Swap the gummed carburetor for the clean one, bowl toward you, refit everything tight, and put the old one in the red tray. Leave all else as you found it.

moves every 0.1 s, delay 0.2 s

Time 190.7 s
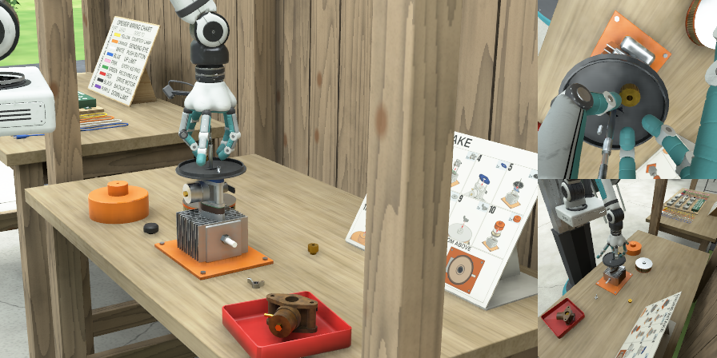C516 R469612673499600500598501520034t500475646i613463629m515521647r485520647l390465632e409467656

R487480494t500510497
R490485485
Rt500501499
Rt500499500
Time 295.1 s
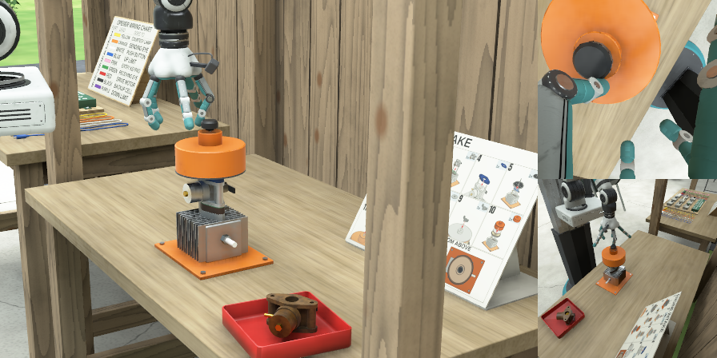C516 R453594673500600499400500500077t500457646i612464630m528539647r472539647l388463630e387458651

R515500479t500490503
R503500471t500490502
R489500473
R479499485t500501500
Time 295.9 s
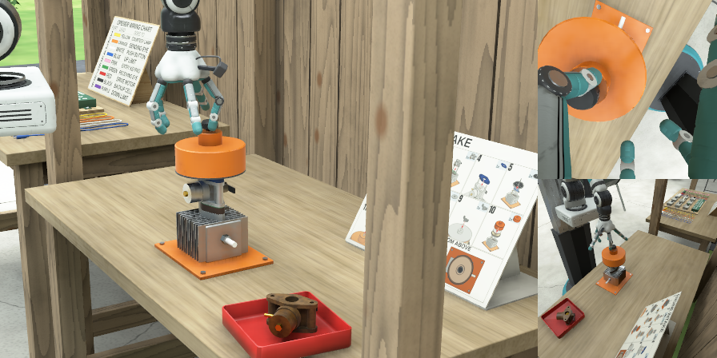C516 R453594663500600500400500501085t500445648i612464630m528539647r472539647l388463630e384457648

R509500525
R518500514
R523500502t500497500
R521500489t500494501
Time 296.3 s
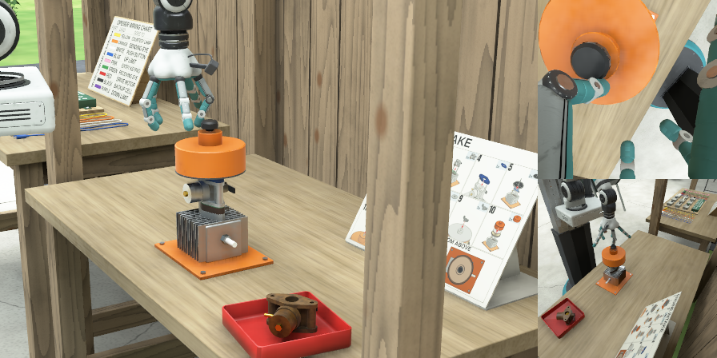C516 R451594672500600499400500500077t500456646i612464630m528539647r472539647l388463630e385458651

R515500479t500491502
R502500474t500494501
R489499476
R479499485
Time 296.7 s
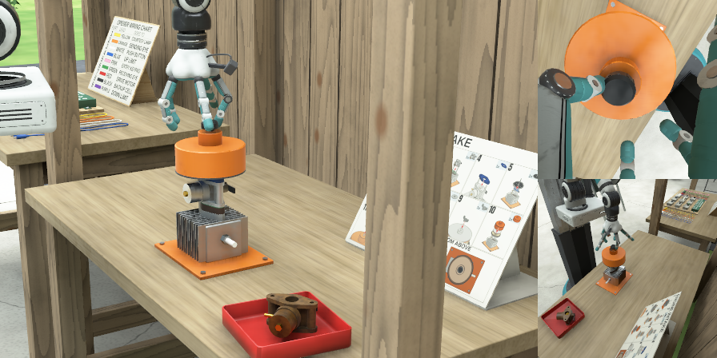C516 R460594670500600500400500499081t500451647i612464630m528539647r472539647l388463630e391459651

R476500496t500505500
R478500508t500508499
R483500519t500510499
R496499527t500507499
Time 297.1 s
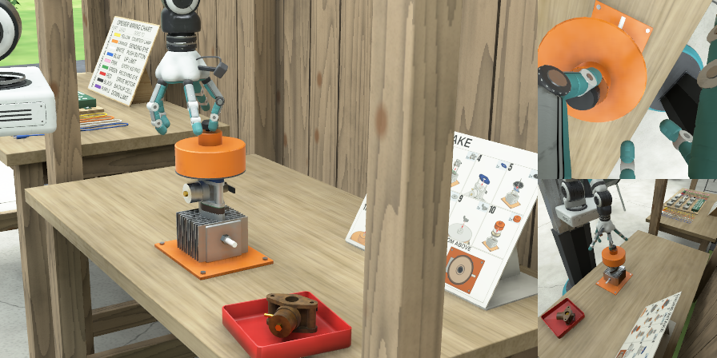C516 R453594663500600500400500501084t500446647i612464630m528539647r472539647l388463630e384457648

R509499525
R518500513t500499500
R522500501t500498500
R520500489t500494501
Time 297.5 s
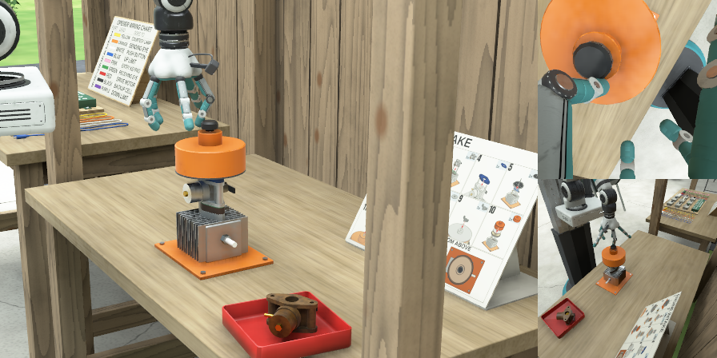C516 R453594673500600499400500500077t500456646i612464630m528539647r472539647l388463630e387458651

R515500479t500491502
R502500472t500492502
R489500473
R479500484
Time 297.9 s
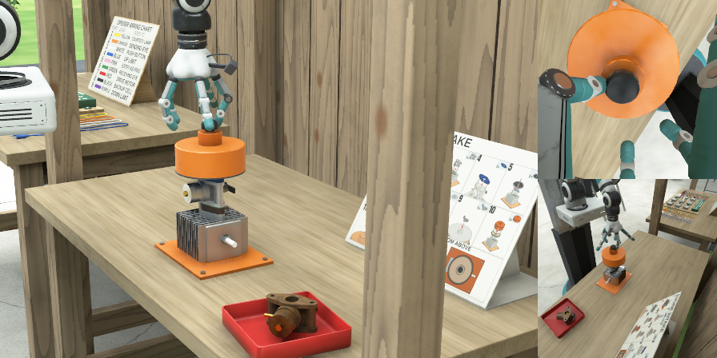C516 R461594669500600500400500498082t500449647i612464630m528539647r472539647l388463630e391459650

R475500496t500504499
R478500509t500506499
R484499519t500509499
R496499526t500506499
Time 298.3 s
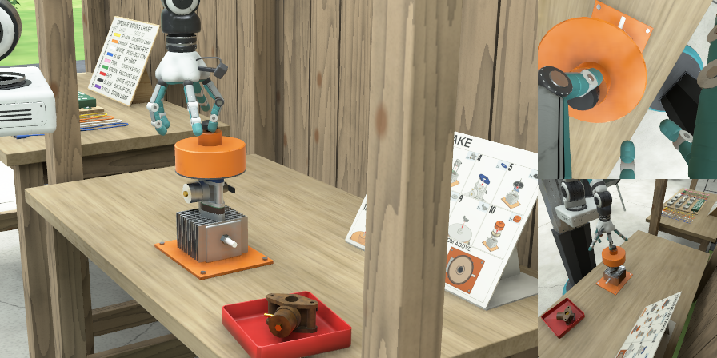C516 R453595663500600500400500501084t500446647i612464630m528539647r472539647l388463630e384457648

R508500525t500501500
R518501514t500498500
R525500501t500497501
R534498489t500495501
